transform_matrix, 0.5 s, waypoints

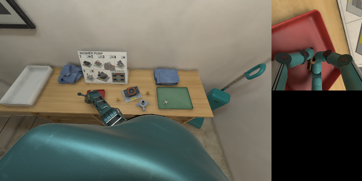R 326 540 29, 54 37 -75, 80 -49 33, 8, tips 0 -15 153, 5 3 149, -14 8 152. Base. Camera 91 27 840, 46 21 -87, 41 -91 0
matrix: 0.248 0.802 0.543 0.326 0.786 -0.494 0.372 0.540 0.567 0.334 -0.753 0.029; gripper: 0.008; thumb: 0.000 -0.015 0.153; index: 0.005 0.003 0.149; middle: -0.014 0.008 0.152
base: 0.000 0.000 0.000

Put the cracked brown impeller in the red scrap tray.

matrix: 0.249 0.803 0.541 0.326 0.787 -0.493 0.371 0.539 0.565 0.333 -0.755 0.028; gripper: 0.017; thumb: 0.000 -0.021 0.153; index: 0.011 0.006 0.150; middle: -0.018 0.010 0.152
